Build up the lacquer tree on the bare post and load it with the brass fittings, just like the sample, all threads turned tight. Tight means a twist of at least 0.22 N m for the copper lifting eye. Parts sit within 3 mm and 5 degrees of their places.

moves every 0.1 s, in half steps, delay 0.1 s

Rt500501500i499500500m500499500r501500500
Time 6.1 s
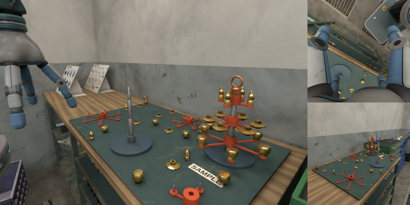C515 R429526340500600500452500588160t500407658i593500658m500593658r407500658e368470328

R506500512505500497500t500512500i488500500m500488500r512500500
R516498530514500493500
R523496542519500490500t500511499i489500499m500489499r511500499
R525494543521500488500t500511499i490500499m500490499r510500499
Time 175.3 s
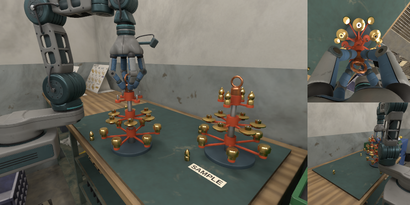C515 R479522394500600499409500458019t500481657i519500656m500519657r480500657e409460410

Rt500511495i483500491m499481490r518500491
Rt500499500i499500500m500499500r499500500
Rt500498500i502500500m500502500r498500500
Rt500496500i504500500m500504500r496500500
R500502500502500500500t500497499i504500499m500504499r497500499
Rt500497500i503500500
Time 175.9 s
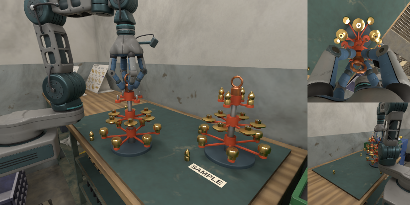C515 R479522394500600500409500458028t500477657i523500657m500523657r476500657e409460410

R500500500i502500500m500502500r498500500
Rt500498501i502500501m500502501
R500500500500474500500t500496501i505500501m500504501r496500501
R498500500500428500500t500496500m500504500
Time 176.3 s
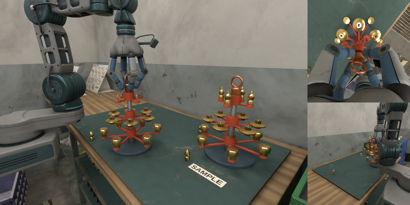C515 R479522394500600500413500451033t500474657i525500657m500526657r474500657e409460409

R498498500500396500500t500497500e493502476
R500498500500386500500i502500500r498500500
R500500500500384500500m500501500
R500500502500384500500
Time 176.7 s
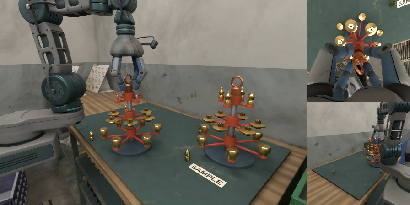C515 R479522394500600500475500403039t500471657i529500657m500529657r471500657e408461404

R500500500500386500500
R500500498500386500500
R500500500500384502500
R500500502500384502500
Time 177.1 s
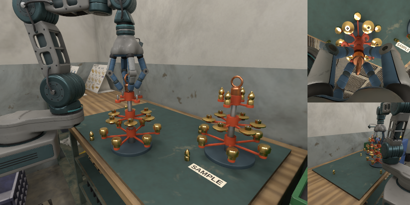C515 R479522394500600500547500412039t500471657i529500657m500529657r471500657e407461400

R500500500500386500500
R500500498500386500500e498502465
R500500500500384500500
R500500500500384502500
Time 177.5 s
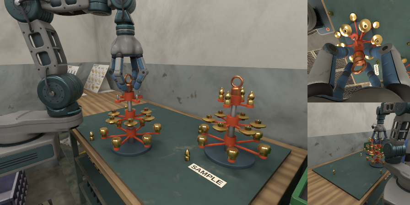C515 R479522394500600499598499478039t500471657i529500657m500529657r471500657e407461394

R500498500500386502500
R500498500500386500500
R500500500500386500500
R498500500500386502500
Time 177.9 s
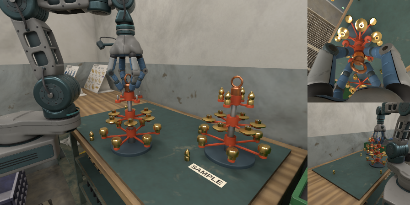C515 R479522394500600500580500560039t500471657i529500657m500529657r471500657e408462387

R500500500500386502500
R500500500500384500500
R500500500500384500500
R500498500500386500500
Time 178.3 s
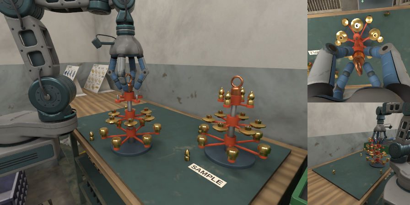C515 R479522394500600499507501600039t500471657i529500657m500529657r471500657e409461380

R500500500502412500500t500505500i495500500m500496500r505500500
R500500500500456500500
R500500500500488500500t500505500i495500500m500496500r505500500
Rt500505500i495500500m500496500r505500500
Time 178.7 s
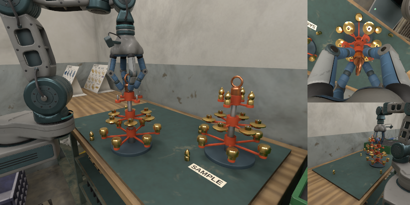C515 R479522394500600500457500590032t500475657i525500657m500526657r474500657e410461376

Rt500505500i495500500m500496500r505500500
Rt500505500i495500500m500496500r505500500
Rt500500499i495500500m500496500r502500500
Rt500499500i499500500m500495501r499500500
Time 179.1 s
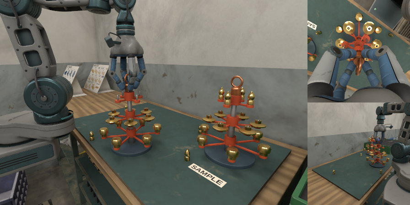C515 R479522394500600500457500590024t500479658i521500658m500522657r478500658e410461376

Rt500506498i493500497m500494498r508500497
R500500500t500516493i480500489m500482490r522500489
Rt500519490i474500485m500476485r527500485
hold
R500498500500526500500i475500485
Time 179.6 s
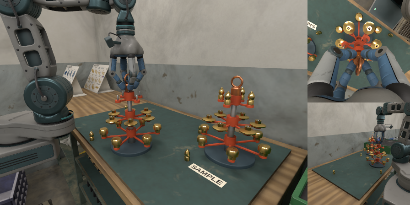C515 R479522394500600500457500590020t500481657i519500657m500520657r480500657e410461376

R500498500500572500500i474500485m500476486r526500485
R500498500500604500500t500518491i474500484m500475485r527500484
R500498500500614500500t500520489i471500481m500472482r530500481
R500498500500616500500t500522488i468500479m500469480r533500479e495502521
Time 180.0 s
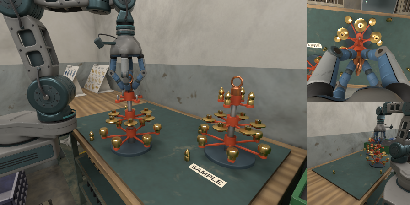C515 R479523394500600500511500599020t500481657i519500657m500520657r480500657e409461379

R500498500500616500500t500523487i467500478m500468478r534500478
R500498500500616500500
R500498500500616500500
R500498500500616500500
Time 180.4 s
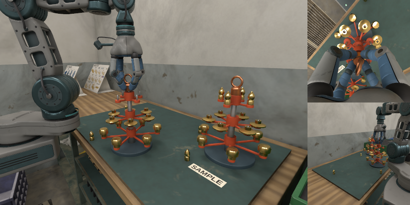C515 R479523394500600500583500556019t500481657i519500657m500520657r480500657e408462385

R500498500500616500500
R500498500500616500500
R500498500500616500500
R500498498500616500500
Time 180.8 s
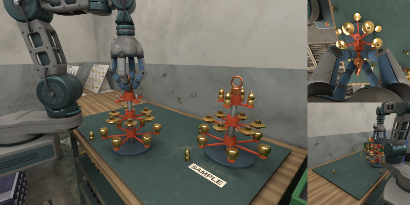C515 R479523394500600500596500473019t500481657i519500657m500520657r480500657e407462392

R500498498500616500500
R498498500498616500500
R498500500498614500500
R498500500500614498500
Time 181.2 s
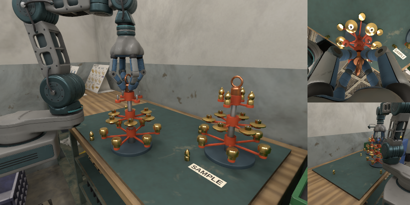C515 R479523394499600500543500410019t500481657i519500657m500520657r480500657e408461399

R498498500500616498500
R498498500500616500500
R498500500500616500500
R498500500500616500500
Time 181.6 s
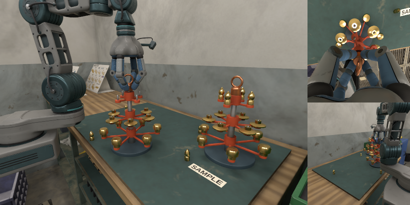C515 R479523394500600500460500409019t500481657i519500657m500519657r481500657e408461405

R498498500500616500500
R498500500500616500500
R498500500498616500500
R498498500498590500500
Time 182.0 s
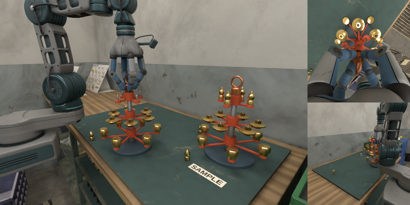C515 R479523394500600500402500482019t500481657i519500657m500519657r480500657e409461411

R498498500500544500500
hold
hold
Rt500522488i467499478r534499478
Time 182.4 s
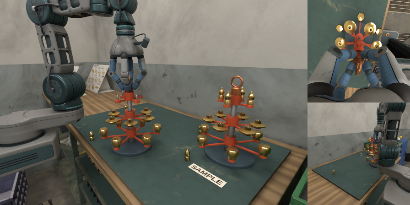C515 R479523394500600500400500502019t500481657i519500657m500519657r480500657e409460412

Rt500512495i482499491m500483491r518499491
Rt500501500i499500500m500501500r499500500
Rt500498500i502500500m500502500r498500500
Rt500496500i504500500m500504500r496500500
Rt500495499i506500499m500505499r495500499
Rt500495499m500504500
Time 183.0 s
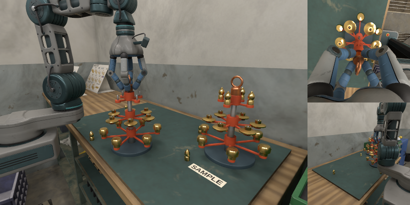C515 R479523394500600500400500501028t500476657i523500657m500524657r476500657e409460412

Rt500497500i504500500r497500500
hold
R502500500500474500500t500497501i503500501m500504501r497500501
R502500500500430500500i503500500r497500500
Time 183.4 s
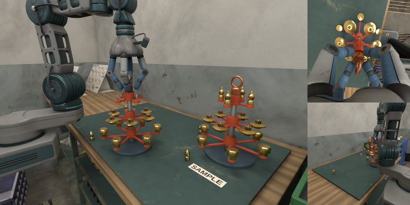C515 R479523394500600500400500499034t500473657i527500657m500526657r473500657e409460412

R500500500500398500500t500498500e497500477
R500500500500388502500
R500500500500386500500
R500500500500386500500
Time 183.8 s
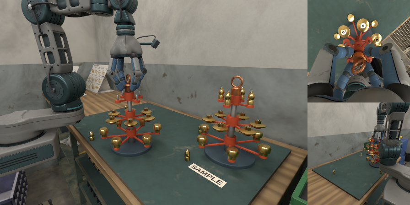C515 R479523394500600500427500432039t500471657i529500657m500529658r470500657e409461408

R500500500500386500500
R500500500500386500500
R500500500500386500500
R500500500500386502500
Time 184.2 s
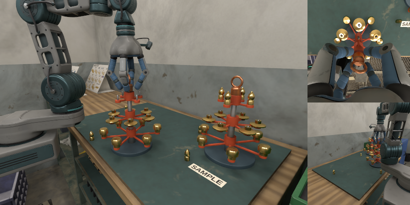C515 R479523394500600500513500401039t500471657i529500657m500529658r470500657e407461402

R500498498500386502500
R500498500500388500500
R500500500500388500500e498502465
R500500500500386502500
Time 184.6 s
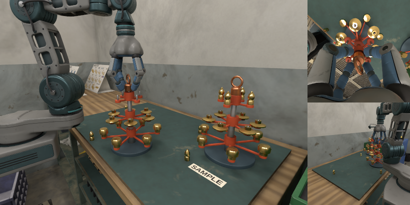C515 R479523394501600499583499444039t500471657i529500657m500529658r470500657e407461396

R500500498500386502500
R500500500502386500500
R498500501502386500500
R498500500500388500500
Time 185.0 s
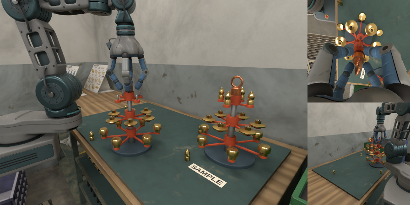C515 R479523394500600500599500515039t500471657i529500657m500529658r470500657e407461391

R500500500500388500500
R500500500500386500500
R500500498500386500500
R500500500500388500500
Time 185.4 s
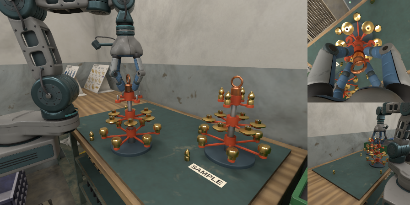C515 R479523394500600500545500589039t500471657i529500657m500529658r470500657e408461383

R500500500500388500500e510498465
R500500500500386500500
R500498498500386500500
R500500500500388500500
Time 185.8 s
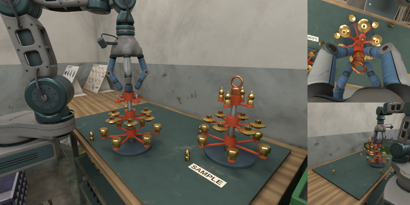C515 R479523394500600500463500593039t500471657i529500657m500529658r470500657e410461376

R500500502500412500500t500505500i496500500m500494500r504500500
R500500500500456500500
Rt500505500i496500500m500494500r504500500
Rt500505500i496500500m500494500r504500500
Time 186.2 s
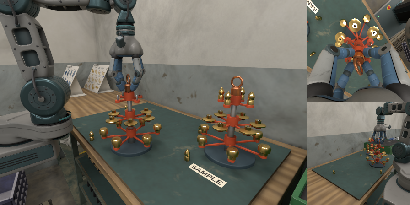C515 R479523394500600500430500571029t500476657i526500657m500524658r474500657e410461374

Rt500505500i496500500m500494500r504500500
Rt500505500i496500500m500494500r504500500
Rt500500499i496500500m500499499r504500500
Rt500500499i496500500r505500500
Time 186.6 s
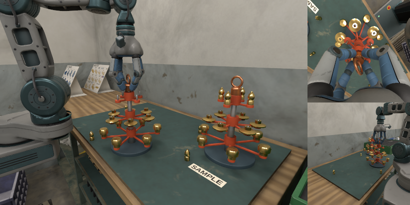C515 R479523394500600500430500571023t500479658i522500657m500521659r477500657e410461374

Ri496500500r499500500
Rt500506498i494500497m500490496r507500497
Rt500515493i481500489m500476488r520500489
Rt500518491i476500486m500472485r526500485
R500498500500526500500m500474486r524500486
R502498500500570500500t500516492i478500487
R502498500500602500500
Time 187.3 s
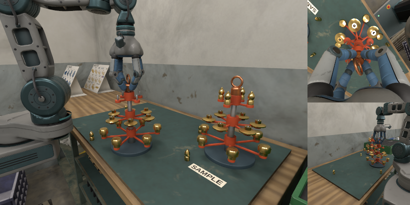C515 R479523394500600500435500576020t500480657i519500657m500519657r480500657e410461374

R500498500499612498500t500518490i474500484m500471482r527500484
R500498500498614500500t500520489i471500482m500468480r530500482
R500498500500614500500t500522487i469500479m500465477r533500479
R500498498500612500500
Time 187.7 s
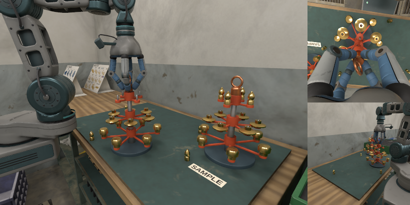C515 R479523394500600500508500600019t500480657i519500657m500519657r480500657e409461379

R500498498500612500500
R500498498500614500500t500522488
R500498498500614500500e497500524
R500498500500614500500
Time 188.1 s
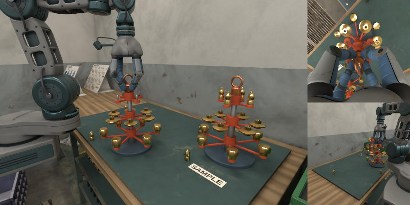C515 R479523394500600500586500552019t500481656i519500656m500519657r480500657e407461388

R500498498500614500500
R500498500500614500500
R500498500500612500500
R498498500500612500500
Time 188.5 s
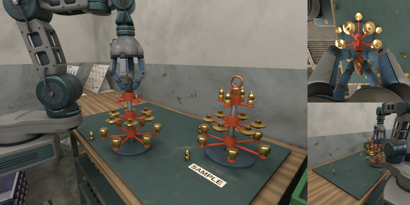C515 R479523394500600500598500480019t500481656i519500656m500519657r480500657e407461393

R498498500500612500500
R498498500500612500500
R498498500500614500500
R498498500500614500500
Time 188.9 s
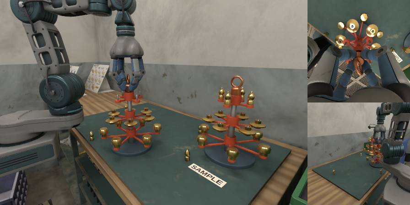C515 R479523394500600500542500409019t500481656i519500656m500519657r480500657e407461401

R498498500500612500500
R500498500500612500500
R500498500500614500500
R500498500500614500500
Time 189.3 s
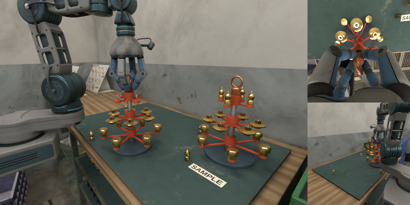C515 R479523394500600500460500408019t500481656i519500656m500519657r480500657e408461406

R500498500500612500500
R500498500500612500500
R500498500500614498500
R500498502499588498500
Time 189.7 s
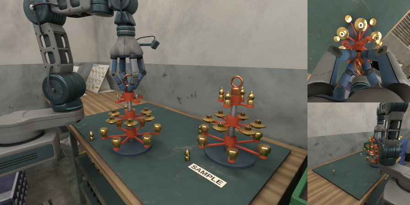C515 R479523394499600500405499469019t500481656i519500656m500519657r480500657e409460411

R500498500498542500500
R500498500500510500500
Rt500519490i471500481m500469481r530500481
R500498500500500500500t500515493i477500486m500475486r524500486
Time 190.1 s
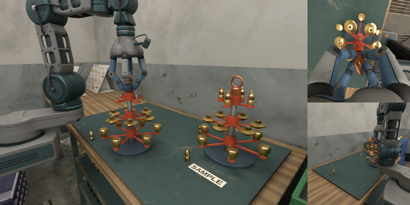C515 R479523394500600500400500498019t500481656i519500656m500519657r480500657e409460411

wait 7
Rt500508497i488500494m500487494r513500494
Rt500501500i501500500m500501500r501500500
Rt500498500i502500500m500502500r498500500
Rt500496500i504500500m500504500r496500500
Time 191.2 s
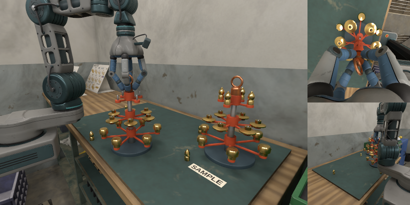C515 R479523394500600500400500498023t500479657i521500657m500521658r478500658e409460411

Rt500496499i504500499m500504499r496500499
Ri503500500
Rt500498500i503500500m500504500r498500500
Rt500498501i502500501
R500498500500474500500t500496501i505500501m500504501r496500501
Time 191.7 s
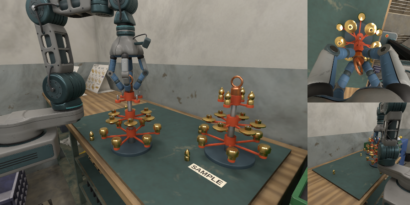C515 R479523394500600500400500498032t500475657i525500657m500526657r475500657e409460411

R502498500500430500500m500503500
R500500500500398500500
R500500500500388500500t500499500e495504476
R500500500500386500500
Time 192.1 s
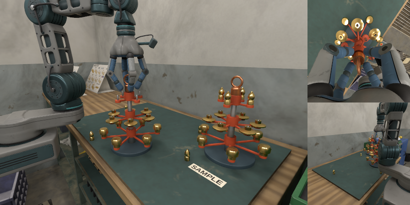C515 R479523394500600500416500446039t500471658i529500658m500529658r471500658e409461408

R500500500500386500500
R500500500500386502500
R500498500500386502500
R500500500502386500500
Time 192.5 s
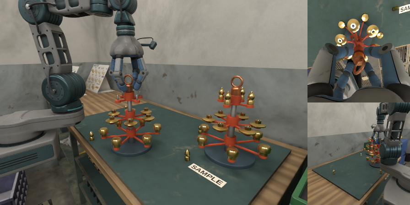C515 R479523394500600499485499401039t500471658i529500658m500529657r471500658e408461403

R500500500502388500500
R500500500500388500500
R500500500500386500500e498500465
R500498498500386500500
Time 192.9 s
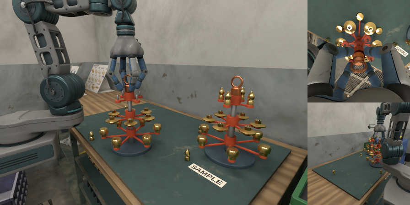C515 R479523394500600500555500417039t500471658i529500658m500529657r471500658e407461399

R500498498500388502500
R500500500500388502500
R500500502500386500500
R498500500500386500500
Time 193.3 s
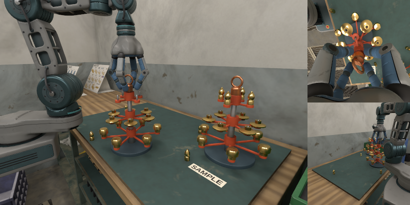C515 R479523394500600500600500497039t500471658i529500658m500529657r471500658e407461390

R500500500500386500500
R500500500500386500500
R500500498500388502500
R500500500500388502500
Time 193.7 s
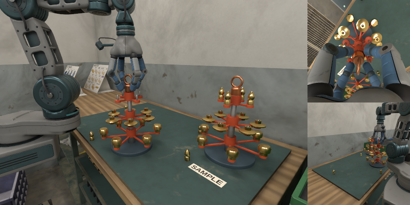C515 R479523394500600500576500565039t500471658i529500658m500529657r471500658e408461385

R500500500500386500500
R500500500500386500500
R500498500500388500500
R502500500500388500500
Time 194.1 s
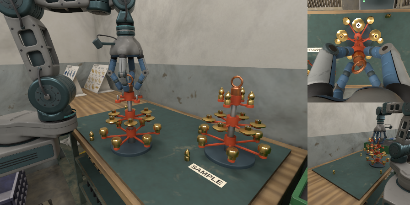C515 R479523394500600499501501600039t500471658i529500658m500529657r471500658e409461379

R500500500500386500500
R498500500500412500500t500505500i495500500m500495500r505500500
R500500500500456500500
Rt500505500i495500500m500495500r505500500
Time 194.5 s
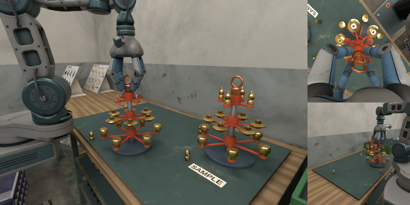C515 R479523394500600499429500570035t500473658i527500658m500527657r473500658e410461374

Rt500505500i495500500m500495500r505500500
Rt500505500i495500500m500495500r505500500
Rt500505500i495500500m500495500r505500500
Ri494500500m500499500r506500500
